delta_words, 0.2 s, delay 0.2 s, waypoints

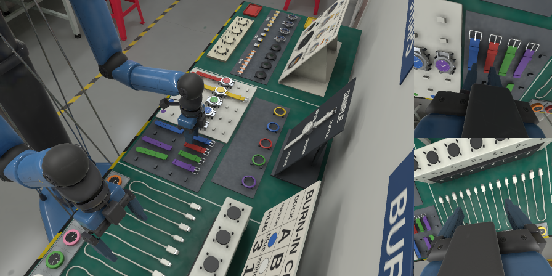R -161 667 266, 33 92 -19, -50 0 -87, 94. L -30 815 667, 0 100 0, -42 0 -91, 27. Camera 858, 2 78 63, 100 -2 0

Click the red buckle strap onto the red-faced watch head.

R right 1 L left 1 down 4 near 14 tipaway 0
